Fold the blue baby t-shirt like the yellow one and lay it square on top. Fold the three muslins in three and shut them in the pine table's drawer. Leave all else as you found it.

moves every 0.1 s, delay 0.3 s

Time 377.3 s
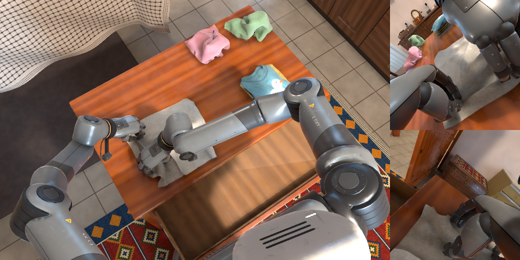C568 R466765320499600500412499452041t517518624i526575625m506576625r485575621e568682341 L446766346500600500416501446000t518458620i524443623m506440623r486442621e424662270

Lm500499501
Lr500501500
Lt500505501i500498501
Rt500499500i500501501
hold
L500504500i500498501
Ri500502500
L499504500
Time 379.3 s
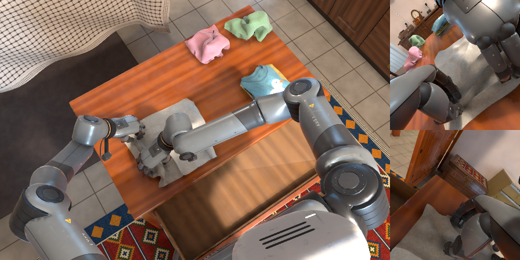C568 R466765320499600500412500452040t517519624i526576625m506575625r485575621e568682341 L446766346500600500416501446008t517465622i525441624m506440624r487444621e424661270

Rt500497500
hold
Rt500496500
R501504501
Rt500496500 L500503500
R501505501i500499500
Rt500498499 L500504500
R501505501
hold
Rm500499500r500499500
Rt500506500i500497500m500498500r501494500 L499504500t500502501r500499500
Rt501511499i500495499m500497499 Lt499503501i500497501m500499500r500496500
R502505502t501513499i499493499m500497499 Lr499494500
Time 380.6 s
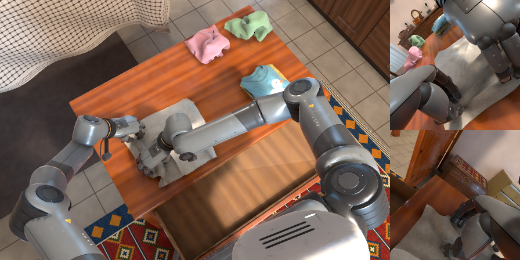C568 R466765320499600500412499452043t517516623i526575625m506575625r485575621e568682341 L446766346500600500416500446008t517465622i525441624m506440624r487444621e424661270

Rt501511498i499493499m500496499r500497500 Lt499501501i500499501m500501501r500497500
Rt501512498i499492499m500495500r500497500 Lt500497500i500501500m500501500r500504500
Rt500507499i500495500r500497500 L499505499t501489497i500505498m500504499
Rt500500501i500498500r500497500 L499504499t501485495i499508497m500505498r500505500
R501505501m500498500r500496500 Lt501492497i500505499m500503499
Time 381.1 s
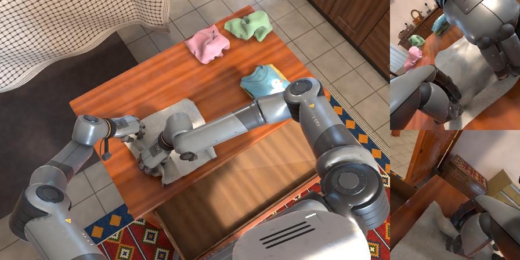C568 R466766320499600500412499452024t518529622i525568624m506570624r486568621e568682341 L446766346500600500416500446008t517465623i525441624m506439625r486440621e424661270

Rt500496502r500496500 L499503501t501500500i500501500
Rt499496501i500501501m500499501 Lt500503502i500499501m500499501r500501500
Rt499495501r500498500 L499504500t500504502i500498501
Rm500499501r500498500 Lr500501500
R502505502 Lr500502500
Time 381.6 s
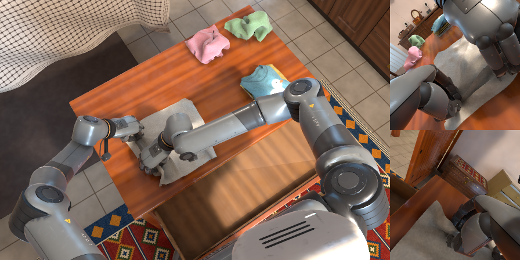C568 R466766320499600500412499452016t518533622i525564623m506566624r486563621e568682341 L446766346500600500416500446000t517457621i524445623m506443623r487445621e424661270

Rt500497501 Li500499501
Rt500497501i500502501m500501500r500501500 Lt500499500i500501500m500501500
Rt500496501i500503501m500503500r499506500
Rt500494501i500505501m500504500r499509500 L499504500
Rm500504500r499508500 Lt500501500
R501505501t500494501i501506500 Lt500502501i500499501r500501500
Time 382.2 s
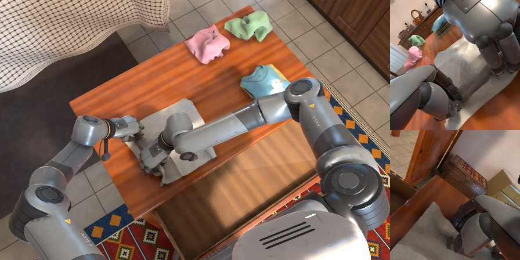C568 R466765320499600500412499452019t517529623i525565624m506565624r486561621e568682341 L446766346500600500416501446000t517458622i524446624m506443624r487448621e424661270

R501504501t500494501 Lt500503501
Ri500505500 Lt500503501i500498501
R501505501t500498500i500501500m500499500r500498500 Lt500501500i500499500
Rt500503500r500495500 Lt501492497i500504498m500503499
Rt501514497i499493499m500497499 Lt503481492i499510496m500506498
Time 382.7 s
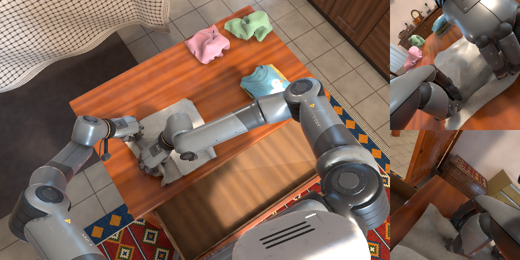C568 R467765320499600500412499452028t517526623i526570624m506570624r485570621e568682341 L446766346500600500416501446000t517459622i524446624m506444624r487448621e424661270

Rt502525492i499486497m500494498 L499504500t504473486i499515493m500508496
R501504501t503530488i499483495m500492497 Lt504476487
Rt503521491i499487496m500492498r500498500 Li499515493m500506497
R501503501t502511496r500497500
R500504501t501506498i499493498m500496500r500496500 Lt501508504i500497502m500498502r500502500
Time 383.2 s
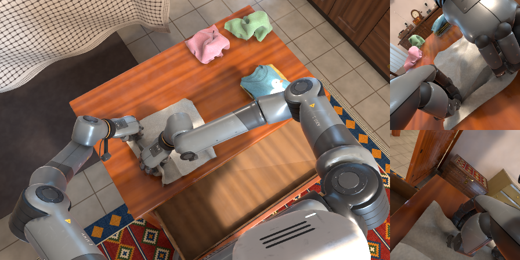C568 R467766320499600500412499452012t518538621i525565623m506567623r486566621e568682341 L446766346500600500416501446000t516454621i524447623m506447623r487449621e424661270

R499501500t501507498i499492498r500496500 L500502501t501504504i500501502m500502502r500504500
Ri499491498m500495499 L500502501i500502501
Rt501508497i499490497r500497500 Lt501497501i500505500m500505500
Rt502509497i499490497m500495499 Lt501495500i500505499
Rt502510496i499489497r500498500 Lt502484494i499510496m500505497
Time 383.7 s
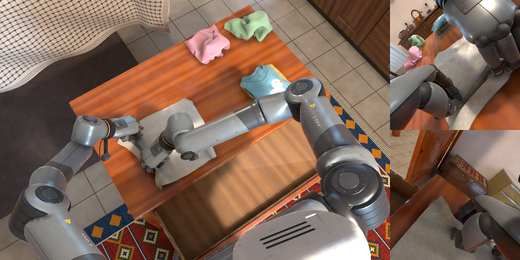C568 R467766320499600500412499452000t518547618i525561623m506562623r486562621e569682341 L446766346500600500416501446000t516458623i524447625m506446624r487450621e424661270

Rt501505499i499492498m500498500r500498499 Lt504471487i498518492m500509495
Rt500500501i500494499r500497499 Lt506464481i498522490m500511494
Rt500497502i500497500m500500501
Rt501505499i499493498m500498500r500498500 L499499500t506470485i498520491m500510495r500499500
R500502501t503517492i499487495m500494498r500498500 L500491499t504484492i499510495m500504497r500496500
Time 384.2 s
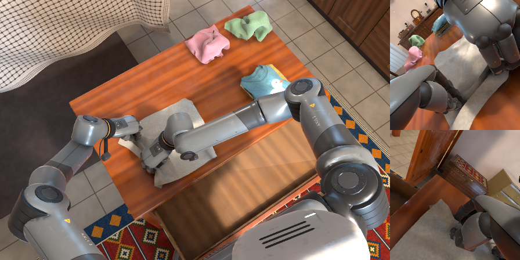C568 R467766320499600500412499452000t518547619i525560624m506558623r486559621e568682341 L446766346500600500416500446000t515455624i524449625m506449625r487453621e424661270

R501501501500500499500t504522489i499484494m500493497r500498500 L500486500t503499498i500500499m500500498r499494500
R501500500t504522488i499483493m500493497r500498500 L500489500500501500500t502511500i500497498m500493499r499490500
R500500500 L500494499t502506501i500497500m500498500r500496500
R499500500m500493497r500499500 L500497499t501509501i501492501m500493501r499493500
R499499500r500499500 Li501494501m500496501r500496500
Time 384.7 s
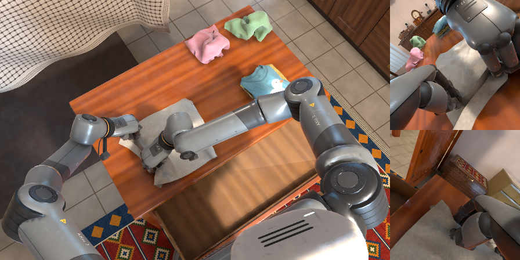C568 R467765320500600500412500452000t517547620i525559624m506557623r487556621e568681341 L446762346500600500416500446000t515455623i524448625m506448624r487449621e423657269

Ri499482493 L500500499t500509500i501491500m500491500r499491500
R500500500m500492497 L500500499t500503500i500498500m500498500r500498500
L500500499t500506500i501494500m500494500r499494500
R500500500t504522489r500499500 L500500499t500503500i500497500m500498500r500498500
Rt504522488 L500500499t500508500i501492500m500492500r499492500
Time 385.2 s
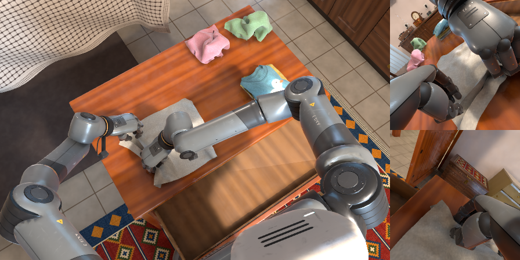C568 R467765320500600500412500452000t517547620i525559624m506557623r487554621e568681341 L446760345500600500415500447011t517467624i525440625m506439625r486439621e422655269

Rt504523488r500499500 L500500499t500502500i500498500m500498500r500498500
R500500500i498482492 L500500499t500506500i501494500m500494500r499494500
Lt500503500i500498500m500498500r500498500
Rm500492496 L500501499t500508500i501492500m500493500r499493500
L500501498t500502500i500498500m500498500r500498500
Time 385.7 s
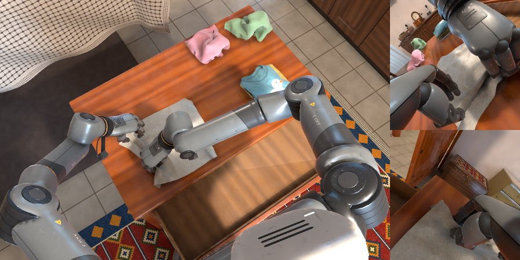C568 R467764320500600500412500452000t517547620i525558624m506556624r487553621e568681341 L446759345500600500415500447026t516475624i525432625m506431625r485431621e422655269

Lt500507500i501494500m500494500r499494500
L500501499t500502500i500498500m500498500r500498500
L500501499t500507500i501493500m500493500r499493500
L500501499t500506500i501494500m500494500
Lr500495500
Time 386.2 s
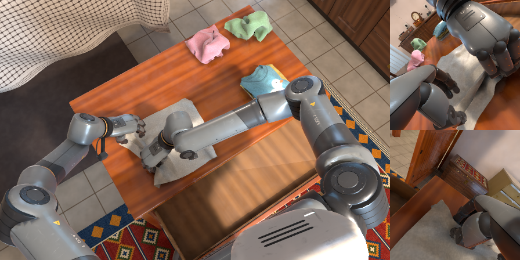C568 R467764320500600500412500452000t517547620i525559624m506556624r487553621e569681341 L446759344500600500415500447038t516481624i526426625m506426625r485425621e421654268

hold
hold
hold
L502503500500497500500t501500500i500501500m500501500r500501500
L503506500500495500500t501499500
L503507500500494500500t500499500
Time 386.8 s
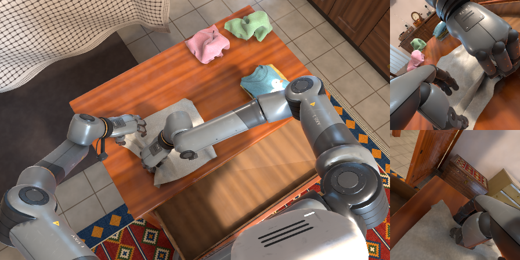C568 R467764320500600500412500452000t517547620i525559624m506556624r487553621e569681341 L446759344500600500415500447054t516488624i527418625m506418625r484418621e421654268

L504507500500494500500r500501500
L504507500500494500500t500495500i500502500m500502500r500501500
L503506500500494500500t500499500i500501500m500501500
L502504500t500495499i500503499m500502499
L501502500500499501500t500501500i500500499m500500499
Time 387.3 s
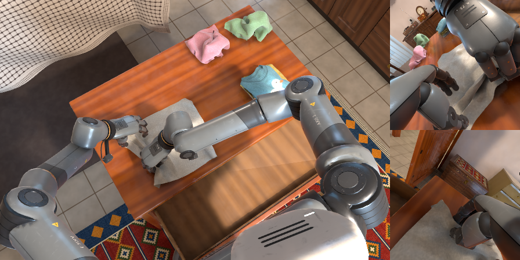C568 R467764320500600500412500452000t517547620i525559624m506556624r487553621e569681341 L447762343500600500420500440052t517488624i527419625m506419625r484419621e420655267

Lt500502500i500499500
L500501500500500500500m500499500
hold
L500502500
L500504500
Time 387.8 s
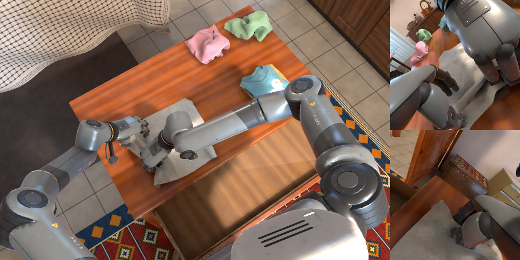C568 R467764320500600500412500452000t517547620i525559624m506556624r487553621e569681341 L448763343499600500423499436049t517486624i527420624m506420624r484419621e420656267

L500504500
L500504500
L500504500
L500504500
L500504500
L500504500t500498500i500503500m500502501r500503500
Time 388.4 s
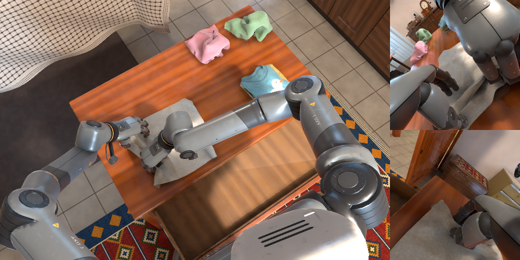C568 R467764320500600500412500452000t517547620i525559624m506556624r487553621e569681341 L448764344500600500424500436050t517486624i527420625m506420624r484419621e420657267

L500504500t500495500i500502500m500501501r501506500
L499504499t501485498i499508499m500504499
Lt500497500i500504500m500504500r500502500
L499503499t501490498i499507499m500505499r500504500
R500501500 L499504499t501480495i499513498m500508499r500506500
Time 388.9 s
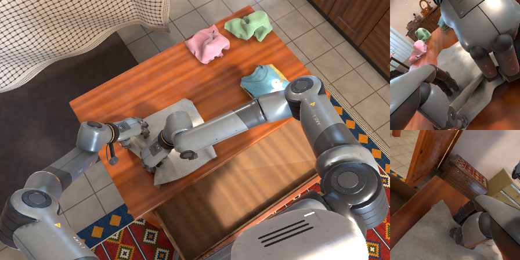C568 R467764320500600500412500452000t517547620i525559624m506556624r487553621e569681341 L448766343500600500423500436047t517485624i526421625m506421625r485422621e421658267

L498504499t503470490i499519496m500511498
Lt502475491i499516496m500510498r500505500
L498503499t501486495i499511497m500508498r501506500
L499503499t500495499i499507498m500505499r501507500
L499503499t500496500i499507499m500504500r501506500
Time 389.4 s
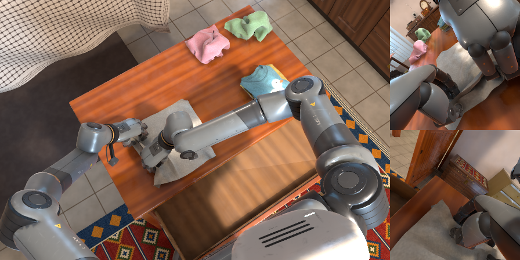C568 R467764320500600500412500452000t517547620i525559624m506556624r487553621e569681341 L448766343500600500423500436009t518459619i525437622m506431623r485430621e421659267

L499504499t500498500m500504500r500504500
Lt500495499i499509498m500504500r500503500
L498505498t501493497i499510497m500505499r500503500
Lt501490496i499511496m500506498r500503500
L498504498t502485493i499515495m500507498r500503500
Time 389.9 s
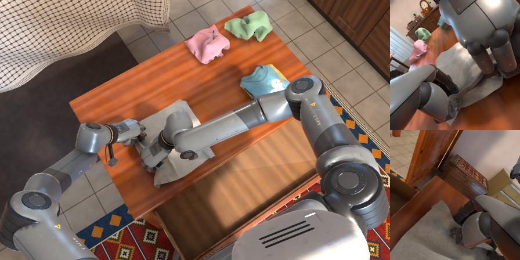C568 R467764320500600500412500452000t517547620i525559624m506556624r487553621e569681341 L447766343500600500424500436000t518455618i525440623m506438623r486438621e420659266

L498504498t502484493m500507498
Lt502483492i499516494m500508497
L498505498t502482492i499517494m500508497r500502500
Lt502482491m500509497
L498504498t502481491i498518493
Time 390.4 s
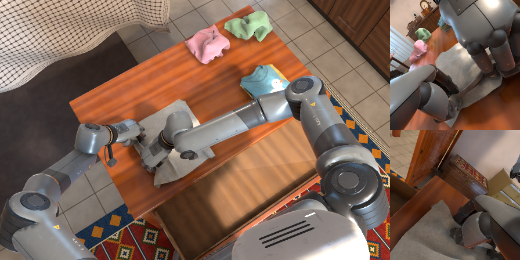C568 R467764320500600500412500452000t517547620i525559624m506556624r487553621e569681341 L447766342500600500424500436000t518455619i525440624m506440624r487443621e420659266

Li498519492m500509496r500502500
Lm500509496
Lt503480490
hold
hold
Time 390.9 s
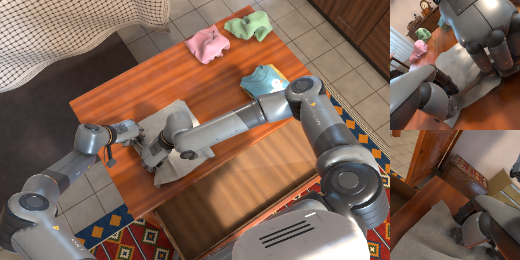C568 R467764320500600500412500452000t517547620i525559624m506556624r487553621e569681341 L446766342500600500424500436000t518455619i525439624m506441624r487445621e420659266

R499499500 L499503500
R499497500 L499500500499501501500
R498495500500500501500 L500496500499502501500
R498494499499500502500 L502492501499502502500
R498492499498500503500 L503489502498502503500
R499491499498500504500 L504488503497503503500
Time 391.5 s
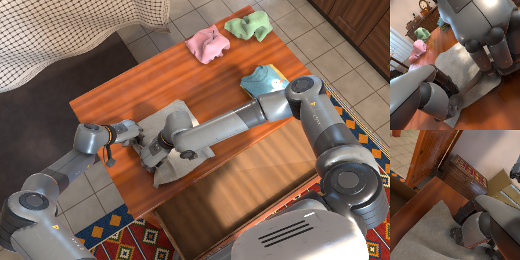C568 R467763320500600500412500452000t517547620i525559624m506556624r487553621e569680341 L446766342499600499423499436000t518454620i525439624m506441624r487446621e420658266

R500492500498499505500 L505489503497504504500
R501493500497499506500 L506491504496504505500
R503494501496499507500 L507492505495505507500e513485515
R505495502495499508500 L509493506494505508500e515487516
R507497503495499509500 L510496507494504509500m500510496e519488518
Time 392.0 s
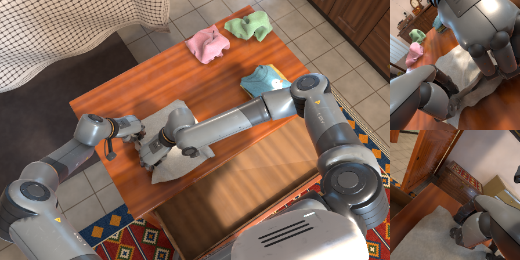C568 R466758320492600496413492451000t517547620i525559624m506556624r487553621e571679342 L447759343493600495420492441000t518454620i525439624m506441624r487446621e422651270

R507499503494499509500 L511498507494504509500e520492518
R507501504494500509500 L511499508494503509500e520494516
R507503503495500509500 L510502507494502509500i498520493e520497515
R507505503496499507500 L509504505495502508500
R506504503496499506500 L507503505497501506500i498520492r500501500
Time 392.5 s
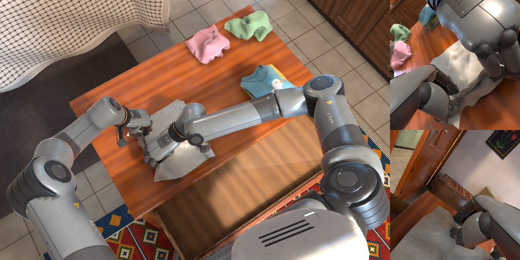C568 R468755321477596487417473452000t517547620i525559624m506556624r487553621e579680341 L452756346477596486418473450000t518455620i525439624m506441625r487446621e431645279

R504504502497500504500 L505504503498501504500t503478489i498520491m500510495e511500507
R502503501498500503500 L503503501498501503500e505502504
R501502501 L501502501499500502500r500501500
hold
R500501500 L500501500
